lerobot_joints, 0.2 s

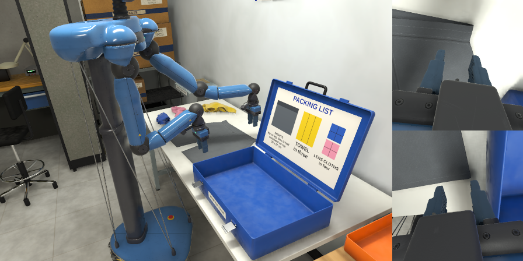R joints -31 -5 120 0 -109 0, 363 -43 137, 9 5 -99, 52 -85 0, 39. L joints 6 41 51 0 -92 25, 662 279 127, 0 0 -100, 52 -86 0, 39. Torso joints 761. Base. Camera 465 -1300 850, -9 90 -43, 100 7 -7
{"right_j1.pos": -31.4, "right_j2.pos": -5.2, "right_j3.pos": 119.9, "right_j4.pos": -0.1, "right_j5.pos": -108.7, "right_j6.pos": 0.0, "right_grip.pos": 41, "left_j1.pos": 6.3, "left_j2.pos": 41.3, "left_j3.pos": 50.7, "left_j4.pos": 0.2, "left_j5.pos": -92.0, "left_j6.pos": 24.7, "left_grip.pos": 41, "t1.pos": 760.9, "forward.pos": 0.0, "left.pos": 0.0, "turn_left.pos": 0.0}

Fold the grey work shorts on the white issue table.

{"right_j1.pos": -31.4, "right_j2.pos": -5.1, "right_j3.pos": 120.0, "right_j4.pos": -0.1, "right_j5.pos": -108.9, "right_j6.pos": 0.0, "right_grip.pos": 41, "left_j1.pos": 6.3, "left_j2.pos": 41.1, "left_j3.pos": 51.3, "left_j4.pos": 0.2, "left_j5.pos": -92.4, "left_j6.pos": 24.7, "left_grip.pos": 41, "t1.pos": 753.0, "forward.pos": 0.1, "left.pos": -0.1, "turn_left.pos": 0.0}
